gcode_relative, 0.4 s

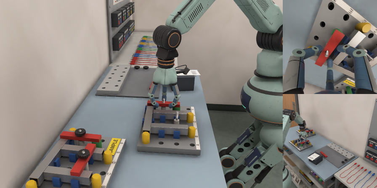R 446 311 928, 1 -6 -100, -1 100 -6, 45, tips 0 -31 146, 26 16 146, -26 15 147. Base. Camera 425 1221 1370, 11 -91 -41, -99 -12 0

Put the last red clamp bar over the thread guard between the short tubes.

G91 G1 X5.4 Y-23.0 Z26.8 A0.1 B-0.6 C-6.7 S45.2
